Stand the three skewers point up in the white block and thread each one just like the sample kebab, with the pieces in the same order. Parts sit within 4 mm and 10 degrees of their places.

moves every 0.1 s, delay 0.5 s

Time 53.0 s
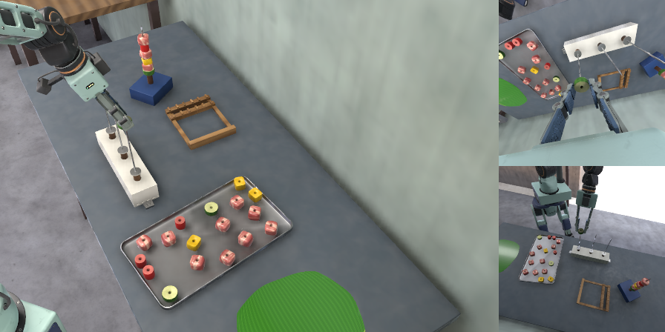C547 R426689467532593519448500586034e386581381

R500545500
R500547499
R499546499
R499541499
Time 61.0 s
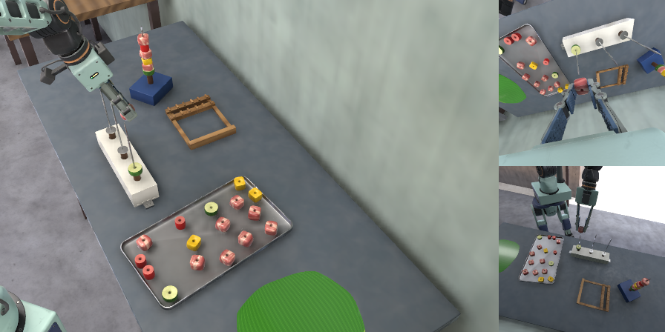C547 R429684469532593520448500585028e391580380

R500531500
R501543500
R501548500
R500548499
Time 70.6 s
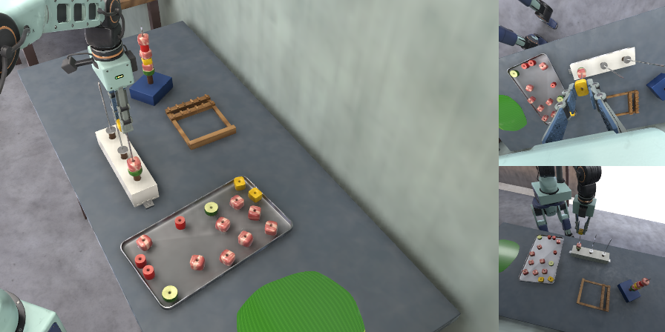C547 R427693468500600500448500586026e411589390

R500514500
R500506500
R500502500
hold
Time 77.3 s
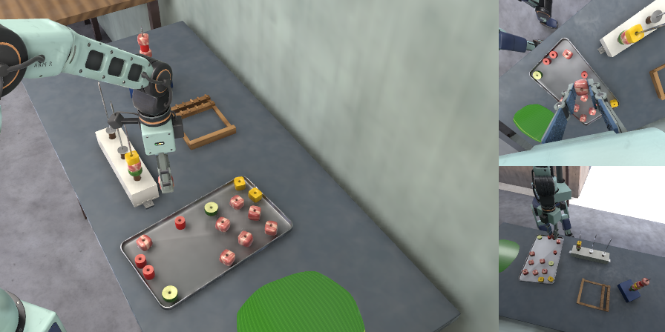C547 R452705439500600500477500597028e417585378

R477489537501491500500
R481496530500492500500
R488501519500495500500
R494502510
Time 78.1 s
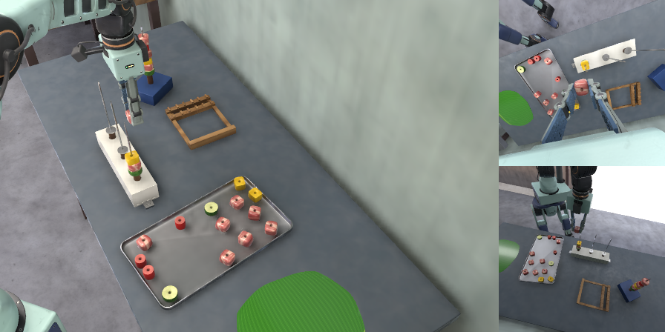C547 R433684468500600499450501587028e413588388

R500500500
hold
hold
R493501496
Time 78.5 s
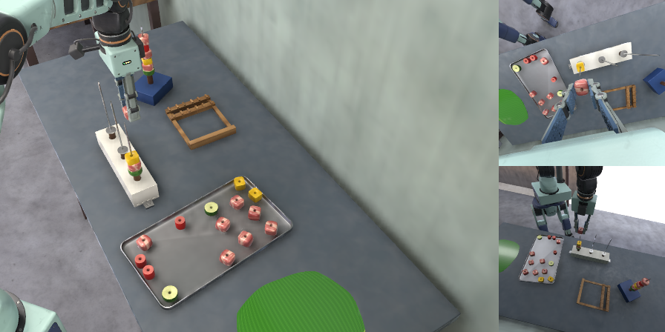C547 R432684471500600500448500586028e413590390

R487503492
R488505493
R494507496
R498510499
R499512499
R500517499
R501524500
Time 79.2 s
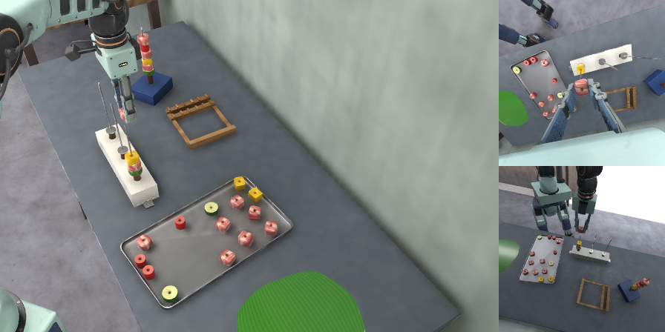C547 R429685469500600500449500586028e411588388

R500534500
R500541500
R500539499e509511512
R500532500e508510510
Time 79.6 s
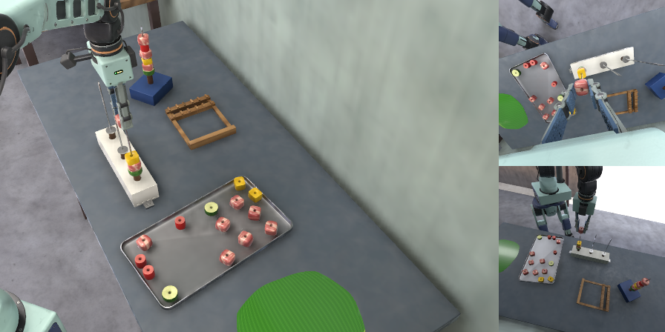C547 R427689468500600500448500586028e411588389

R500522500e504507508
R499513500e502504505
R499505499e501502502
R500502499e500501500
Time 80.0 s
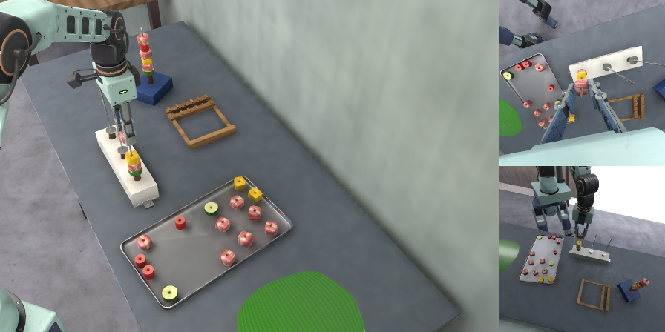C547 R427704468500600499449500586028e413592393

R500501500e500501500
Re501501501
hold
hold
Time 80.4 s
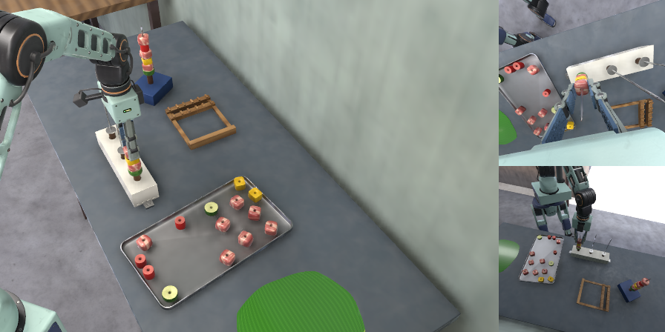C547 R427714468500600500449500586028e416596397

R500501500500500500513
hold
hold
hold
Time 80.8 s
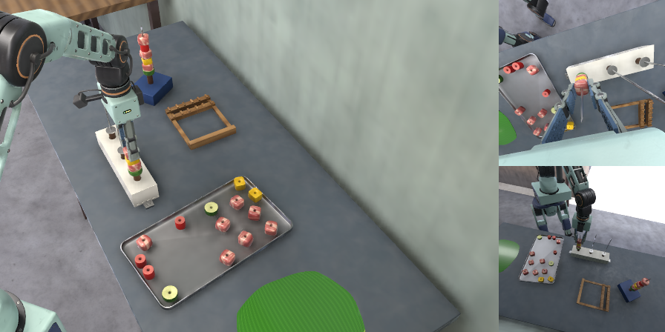C547 R427714468500600500449500586028e416596397

R500498500
R501486500
R504475502500500500495
R519477506
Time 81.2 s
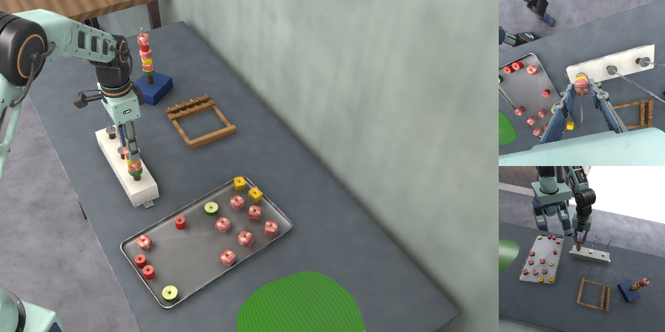C547 R427714468500600500449500586039e416596397

R533491508500501500500
R535509495499503500500
R529522478500503500500
R523527468501503500500
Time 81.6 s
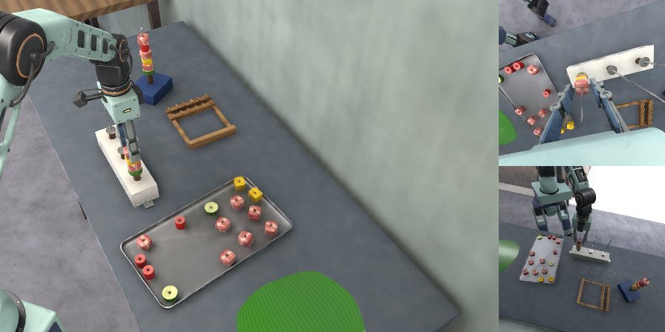C547 R427712468500600500448500586042e415595396

R521527465500504500500
R520527466500504500500
R520528465500504499500
R519528466500504499500
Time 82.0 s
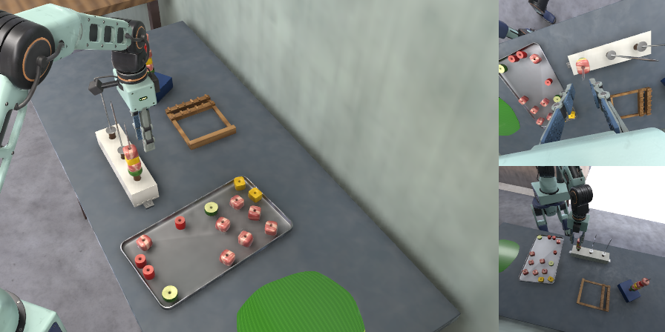C547 R439708469500600499450501587037e419596396

R517526469500503500500
R514519476500502500500
R509513484499502500500
R504506492
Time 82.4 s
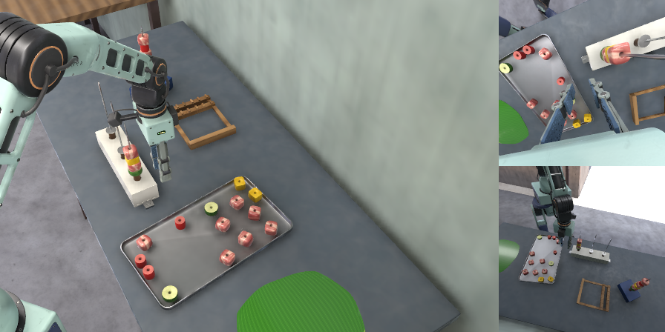C547 R448720455500600500455500589037e424596392

R502502497
hold
hold
hold
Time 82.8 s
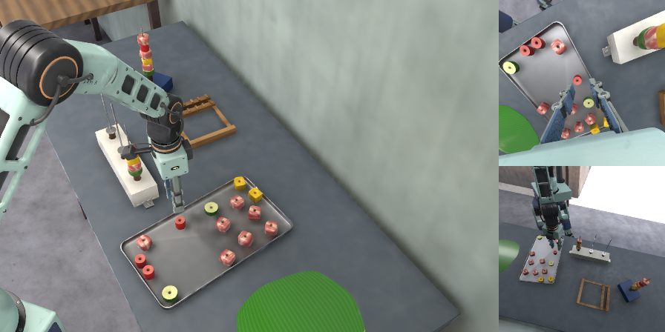C547 R456731442500600500459500591037e430597389

R500511500e506506502
R500522500501500500500
R500525500
R500521500
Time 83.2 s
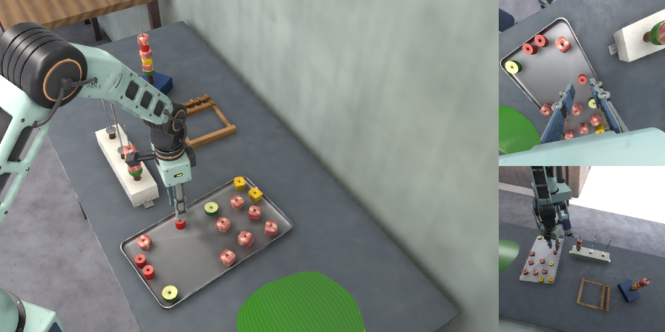C547 R457733439500600499460500592037e431598389

R500516500
R500512500
R500506500
hold
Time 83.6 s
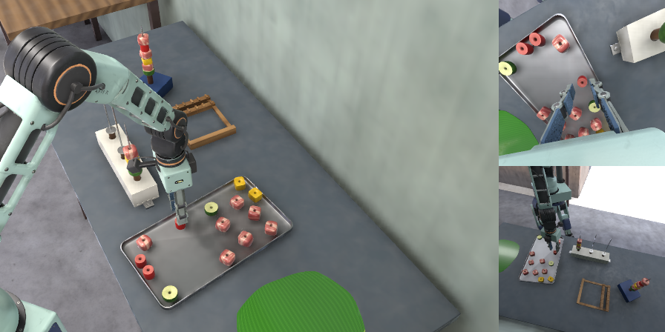C547 R458739439500600500460500592037e433600390

hold
R500500500500499500484
hold
hold
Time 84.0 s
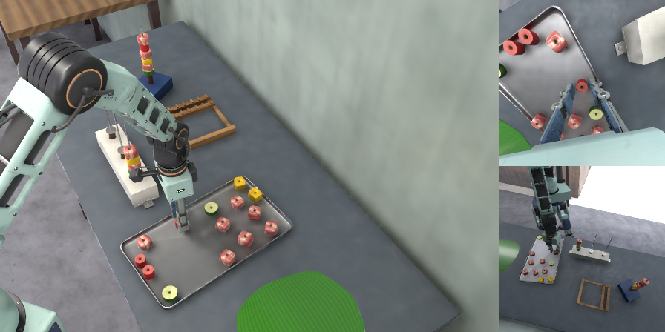C547 R458745440500600500460500592037e435605394

hold
R500497500
R500484500500500500496
R499469501500499500500
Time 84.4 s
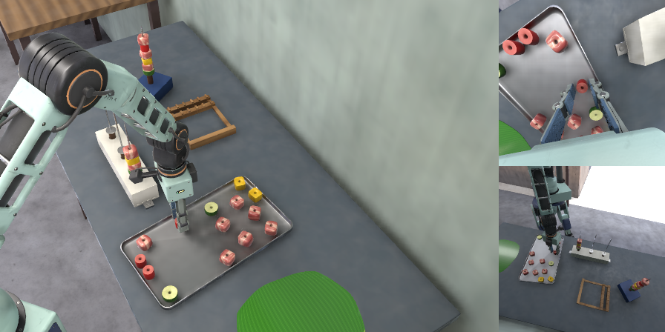C547 R458746439500600500459500591030e435605394

R495458506500498500500
R490453512500498500500
R487452517499498500500
R486453518499498500500
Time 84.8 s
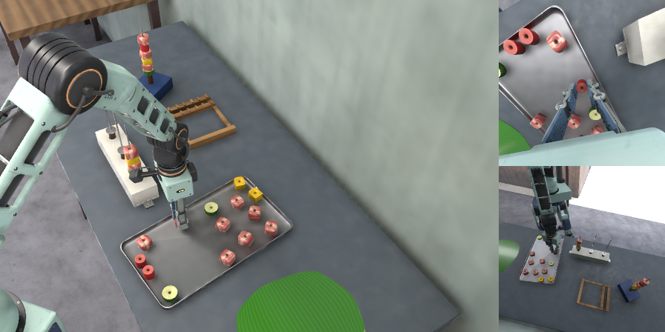C547 R458744439500600500459500591024e435605394

R485453519500497500500
R484453519
R485454518500498501500e489490492
R485454519499497501500
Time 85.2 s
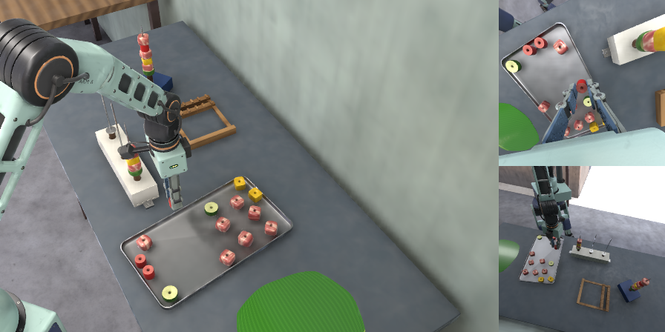C547 R455726443501600501457500590024e428595387

R485456519
R482458522500498500500
R477468527500497500500
R474479531500497500500
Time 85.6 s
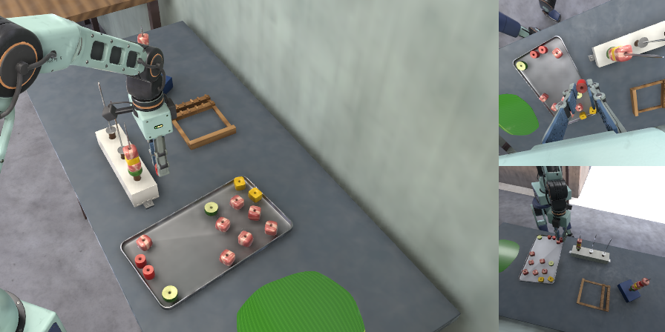C547 R448705451501600501454500589024e420589383

R478492527
R486500518
R493502509
R496501505
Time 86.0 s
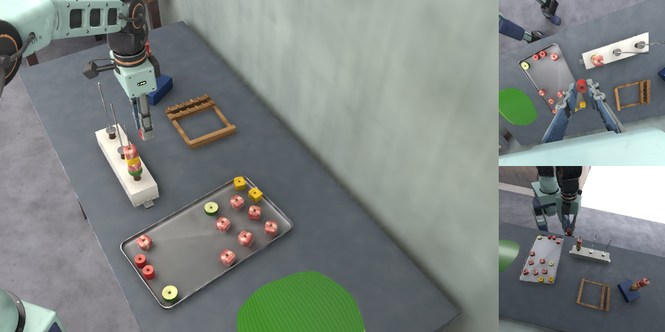C547 R440685459501600500451500587024e415585381

R498500502
R500500501500499500500
hold
hold
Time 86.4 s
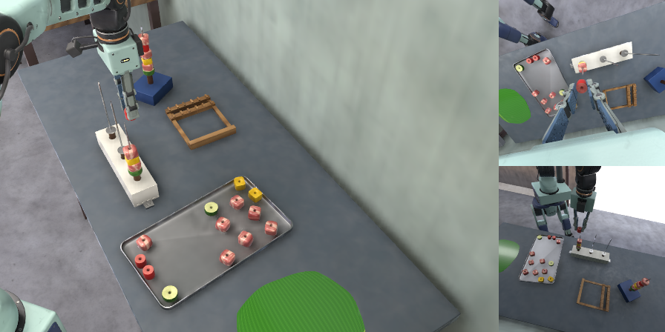C547 R431682469501600500449500586024e413588388

hold
R493502496
R488504492
R490506494500501500500
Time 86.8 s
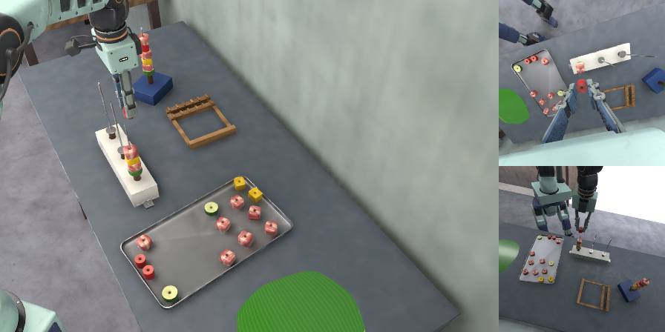C547 R431682470500600500448500586024e413588388

R496509498
R500512500499500501500
R500514500
R500523500
R500531499
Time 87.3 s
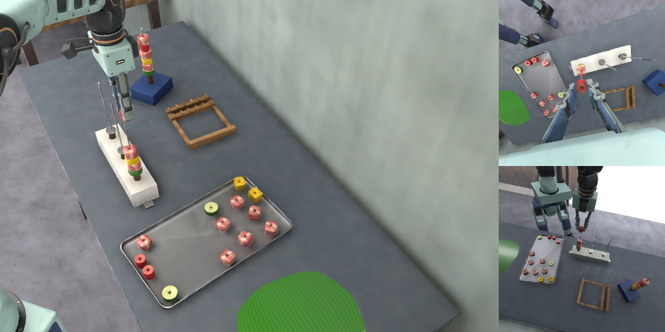C547 R428683469501600500448500586024e411587387

R500536500
R499533500e508509508
R499525499
R500514500
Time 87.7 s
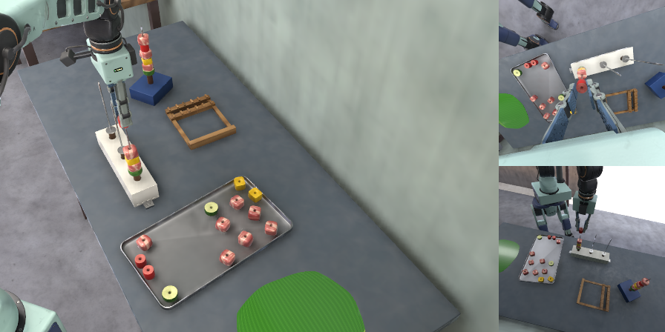C547 R427688468500600499449500586024e412588388

R500505500
hold
hold
R500500500500500500514
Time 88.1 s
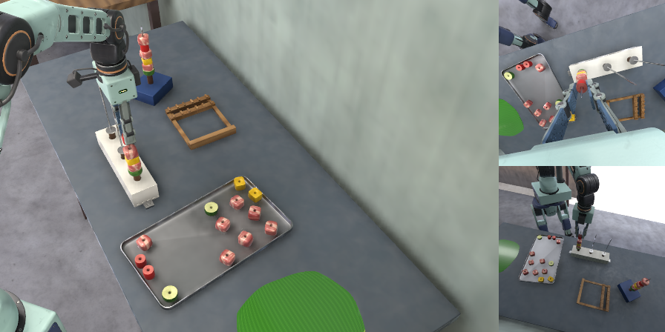C547 R427703468500600499449500586024e414592393

hold
hold
hold
R501491501
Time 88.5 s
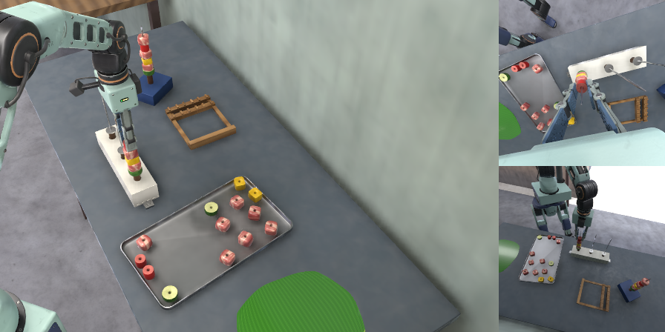C547 R427706468500600500449500586024e415593394

R504476502
R516474505500499500503
R534487510500496500500
R547504507500493500500
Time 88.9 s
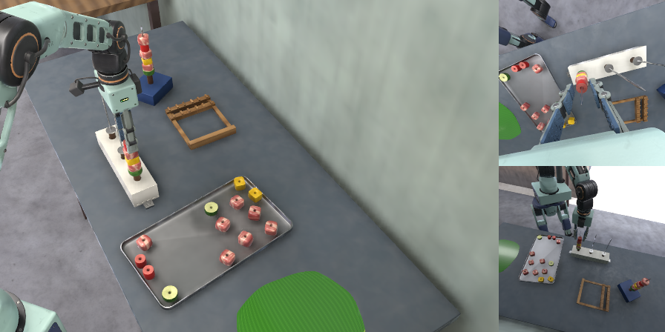C547 R427706468500600500449500586038e415593394

R549517495500489500500
R546524485500486500500
R545527481501485500500
R545527482501485500500
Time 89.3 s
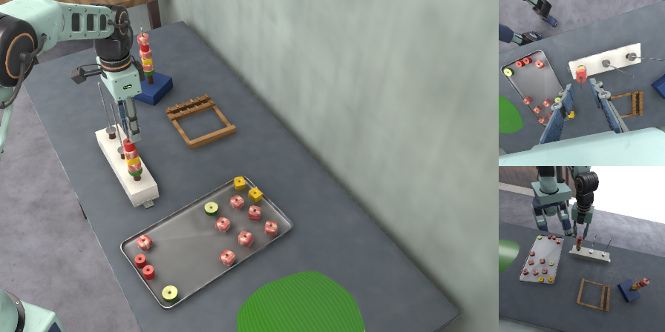C547 R432698470500600500447500585040e415592392

R545527481500484500500
R544527481500484500500e530518493
R544526481500485499500
R544526481501485499500
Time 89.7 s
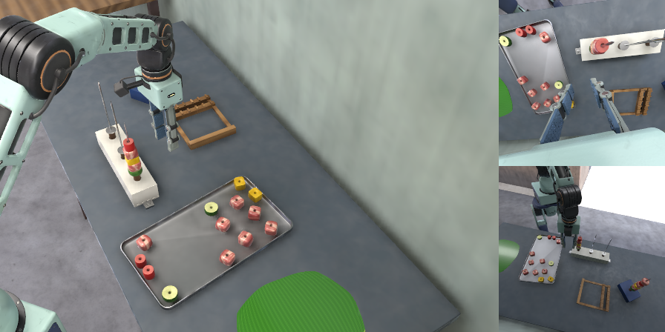C547 R453705467500600500433500574041e425598394

R543527481501485500500
R544527481500485500500
R544526482500485499500
R537523484500487499500
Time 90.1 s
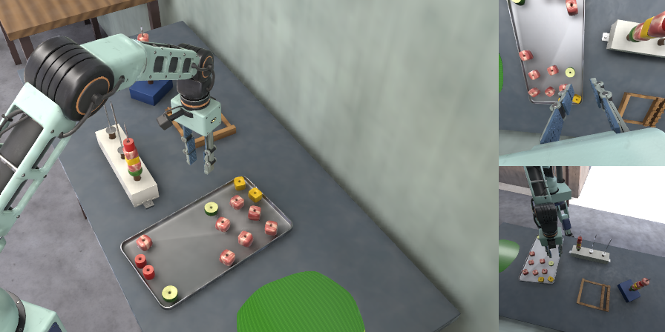C547 R473717459499600500417500556041e438605391

R528517487500490499500
R517510493500494499500
R507504498
hold
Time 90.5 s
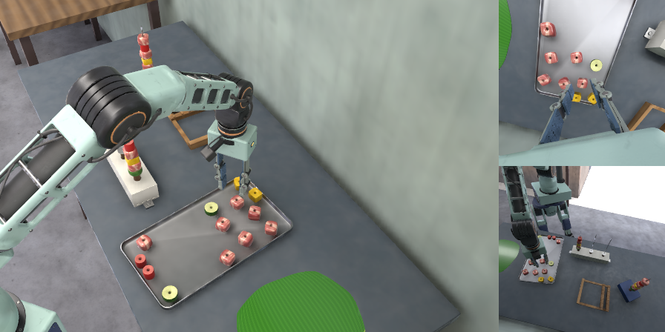C547 R492729451499600500407499536041e450615388

hold
hold
R500500500500499500500
hold
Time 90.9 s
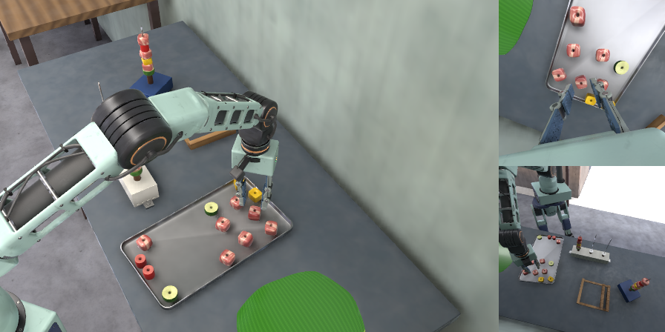C547 R503735447499600500403500523041e457624386

hold
R501510501
R502520502501501500500
R501523502
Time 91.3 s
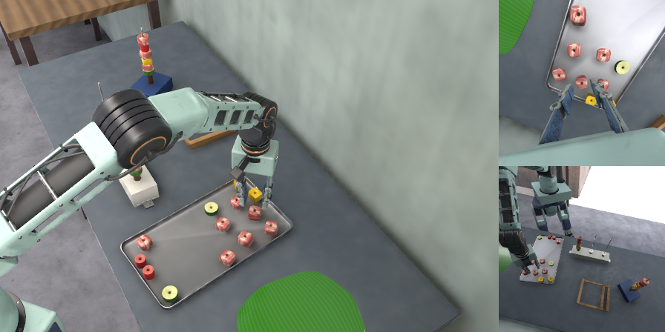C547 R503735447500600500403500523041e457624386

R500520501500500500500
R499516501
R500511500
R500505500
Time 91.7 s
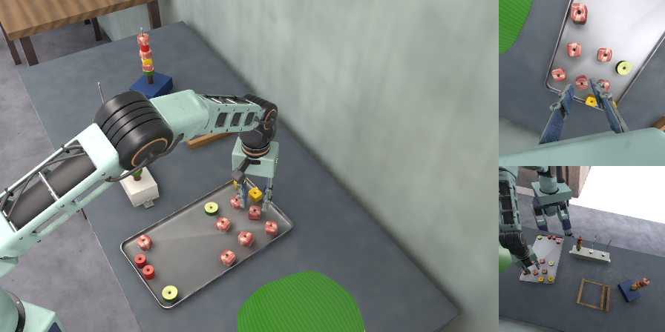C547 R504738447500600500403500523041e458625387

R500502500
hold
R500500500500500500483
hold
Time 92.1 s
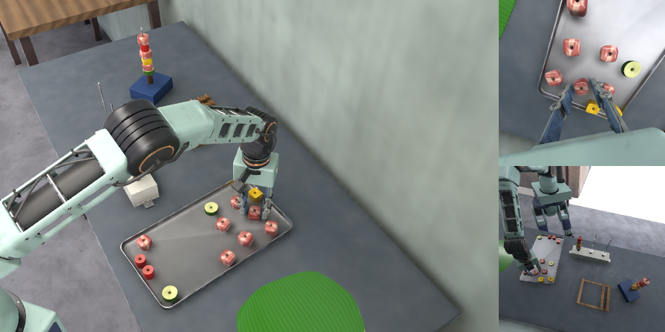C547 R504746448500600500403500523041e459631389

hold
hold
R501497500
R500484500500504500500
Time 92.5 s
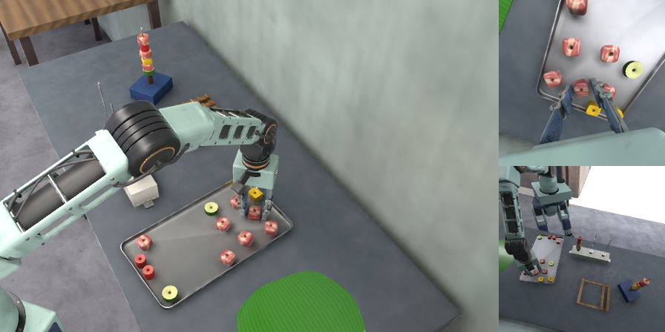C547 R504747448500600500403500523041e459631389

R498469501500507500500e494481494
R488461504500509500500e489473495
R476461508500511500500e483469498
R467462512500512500500
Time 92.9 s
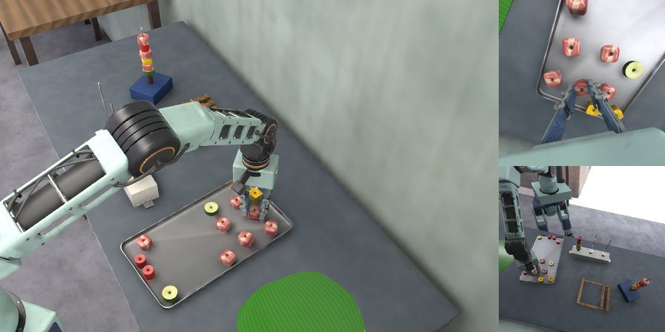C547 R504747448500600500403500523029e459631389

R464465512499511501500
R464466513499511501500
R463466513499511501500
R462466513500511500500
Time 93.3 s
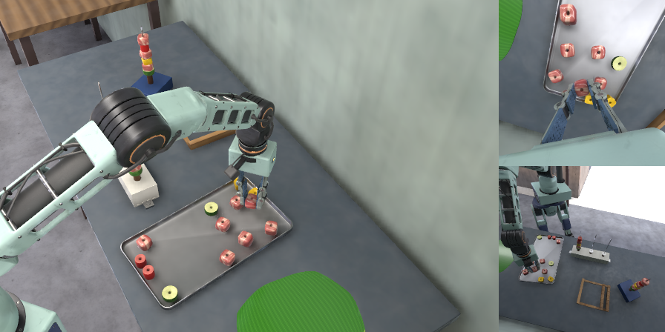C547 R500734449500600501406500534029e457624387

R464467512500511500500
R463466513500511501500
R463466513500511501500
R463466513499511501500
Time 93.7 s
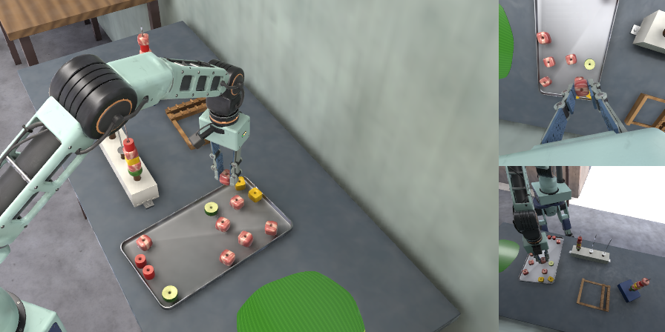C547 R484718454500600500413500550029e446610387

R462466513499511501500
R462468513500512500500
R460470514500512500500e481489499
R458478515500511500500
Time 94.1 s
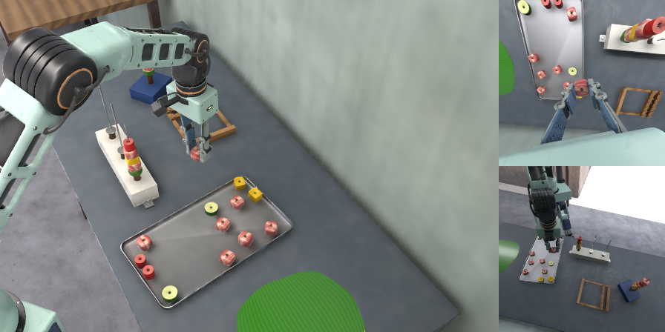C547 R468703459500600501423500564028e434599387

R458487515500511501500
R465496512500508501500
R478500508500505500500
R489501504500503500500
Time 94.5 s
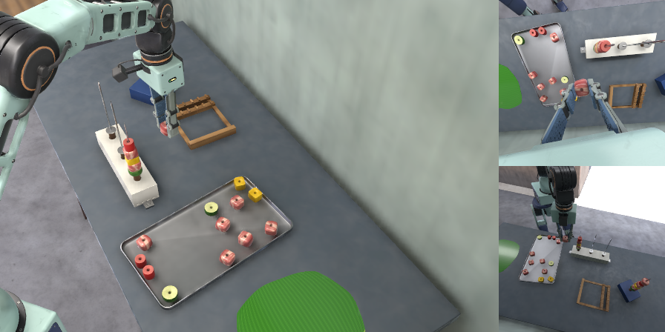C547 R451689465501600500436500577028e423592387

R495500502
R498500501
hold
hold
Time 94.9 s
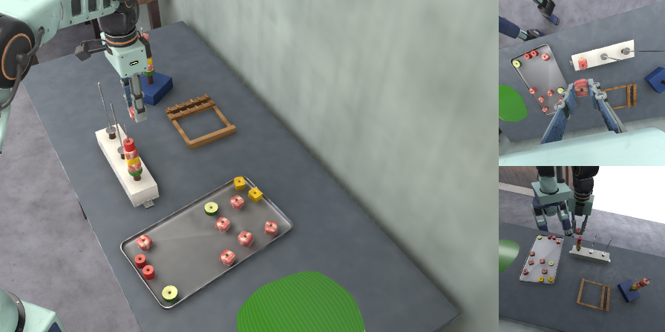C547 R434684470500600500447500585028e416590388

hold
hold
R493502496
R487503492500501501500
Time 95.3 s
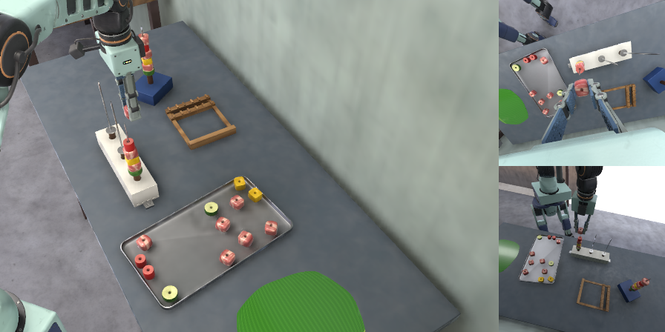C547 R432684471500600500449500586028e414590389

R488505492
R492507495
R496508498
R499510500
R500515500
R500520500
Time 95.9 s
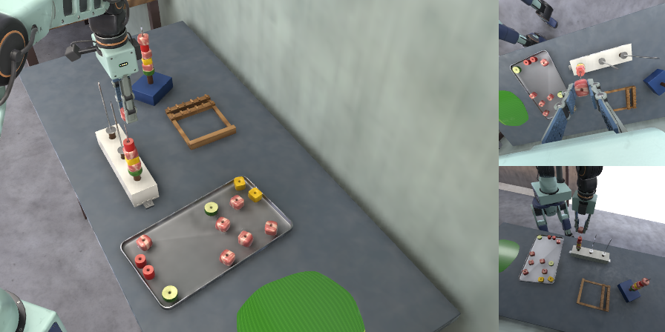C547 R429685469500600500449500586028e413589388

R500525500
R500527500
R500522500
R500513499
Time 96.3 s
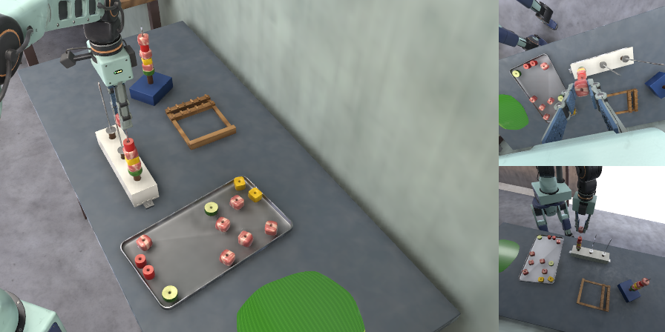C547 R427689468500600500449500586028e413588388

R500505499
R500501500
hold
hold
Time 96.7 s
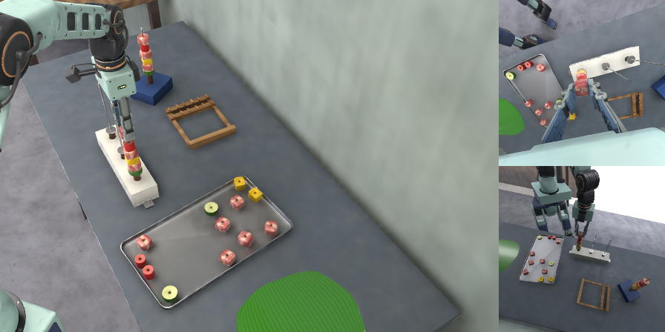C547 R427699468499600500449500586028e414591391

R500501500500500500513
hold
R500500500
hold
R500497500
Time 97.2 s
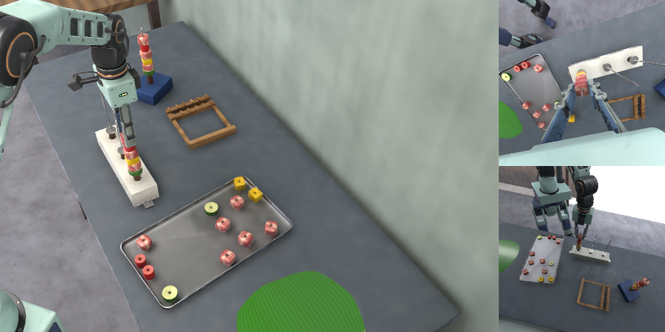C547 R427702468499600500449499586028e415592392

R502484502
R507472504500500500507
R522479508500502499500
R536496510501504497500
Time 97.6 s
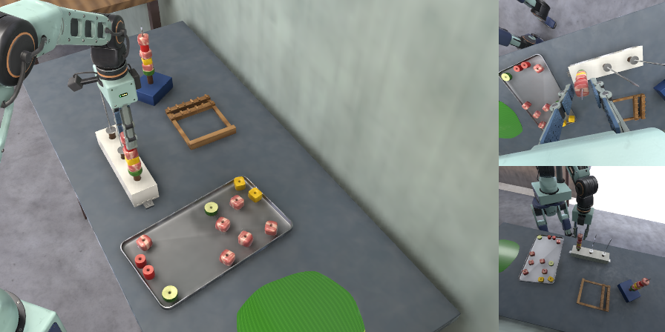C547 R427703468499600500449499586042e415592392

R540515502502509495500
R536527490503514493500e508503500
R531532483503516492500
R530533482503516491500
